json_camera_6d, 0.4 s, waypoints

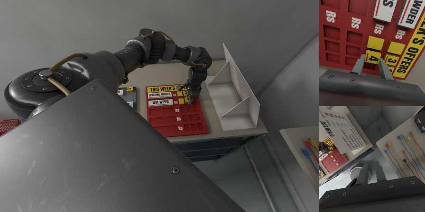R 596 5 292, 3 26 96, 96 27 -10, 20. L 182 -43 828, 0 53 85, -9 -84 53, 39. Base. Head 44 58. Camera 720, 0 -53 -85
{"right": {"position": [0.596, 0.005, 0.292], "rotation": [0.285, -0.927, 0.244, 0.958, 0.268, -0.099], "gripper": 0.020}, "left": {"position": [0.182, -0.043, 0.828], "rotation": [-0.996, 0.075, -0.053, -0.092, -0.843, 0.531], "gripper": 0.039}, "base": [0.000, 0.000, 0.000], "head": [0.770, 1.007]}

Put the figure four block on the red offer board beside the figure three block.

{"right": {"position": [0.596, 0.005, 0.292], "rotation": [0.285, -0.927, 0.244, 0.958, 0.268, -0.099], "gripper": 0.020}, "left": {"position": [0.182, -0.041, 0.830], "rotation": [-0.996, 0.074, -0.052, -0.091, -0.843, 0.530], "gripper": 0.031}, "base": [0.000, 0.000, 0.000], "head": [0.767, 1.006]}
